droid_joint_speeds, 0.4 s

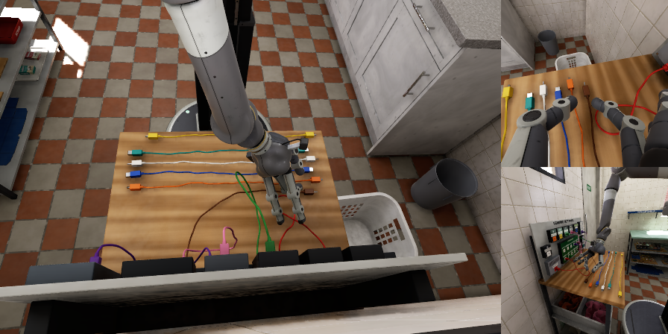R joints 23 70 18 109 -86 -30 104, 553 139 874, 21 65 -73, 95 -33 -2, 25, tips 0 -25 176, 30 124 157, 0 23 178, -30 125 157. Torso joints 966. Camera 862 -120 1565, -45 17 -88, 16 98 11

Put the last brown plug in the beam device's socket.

[-0.01, 0.02, -0.01, -0.04, -0.02, -0.02, 0.01, 0.84, 0.000, 0.000, 0.000, 0.000, 0.000, 0.000, 0.000, 0.000, 0.000, 0.000, 0.000, 0.000, 0.000]
